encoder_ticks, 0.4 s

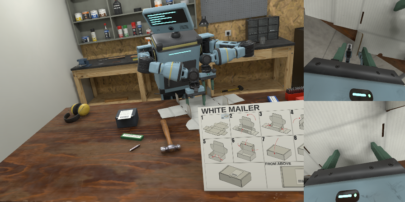R joints 115 13 -107 85 -84 74 -110, 503 -30 15, 0 0 -100, 0 -100 0, 96. L joints 107 36 -93 131 -104 89 -85, 366 117 53, 14 0 -99, 1 -100 0, 48. Torso joints 454. Base. Camera 1824 -467 633, -92 11 -37, 18 97 -15
3353,2195,825,3010,1092,2889,799,96,3268,2462,990,3536,869,3056,1086,48,454,0,0,2048

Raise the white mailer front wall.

3344,2195,820,3006,1089,2880,795,96,3270,2462,992,3532,871,3056,1083,45,452,0,0,2048
